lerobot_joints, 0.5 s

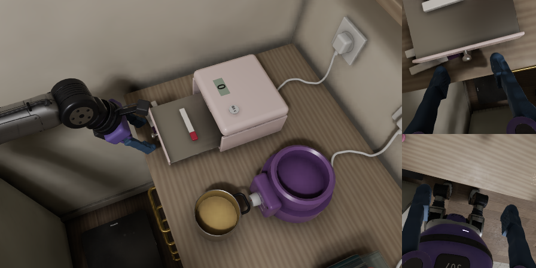R joints 96 9 -83 89 96 -98 81, 444 19 203, 0 0 -100, 0 -100 0, 100. L joints 114 102 -126 90 91 -50 -13, 409 659 42, 48 0 -88, 0 -100 0, 60. Torso joints 171. Camera 393 274 698, 19 45 -87, 93 -38 1
{"right_j1.pos": 96.2, "right_j2.pos": 8.8, "right_j3.pos": -83.1, "right_j4.pos": 89.4, "right_j5.pos": 96.1, "right_j6.pos": -97.8, "right_j7.pos": 81.3, "right_grip.pos": 100, "left_j1.pos": 114.3, "left_j2.pos": 102.5, "left_j3.pos": -126.1, "left_j4.pos": 90.4, "left_j5.pos": 91.0, "left_j6.pos": -49.7, "left_j7.pos": -12.8, "left_grip.pos": 60, "t1.pos": 171.2}

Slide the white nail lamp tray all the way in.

{"right_j1.pos": 96.3, "right_j2.pos": 8.8, "right_j3.pos": -83.1, "right_j4.pos": 89.3, "right_j5.pos": 96.2, "right_j6.pos": -97.9, "right_j7.pos": 81.3, "right_grip.pos": 100, "left_j1.pos": 106.0, "left_j2.pos": 97.4, "left_j3.pos": -124.7, "left_j4.pos": 87.1, "left_j5.pos": 95.2, "left_j6.pos": -43.0, "left_j7.pos": -12.7, "left_grip.pos": 23, "t1.pos": 170.5}
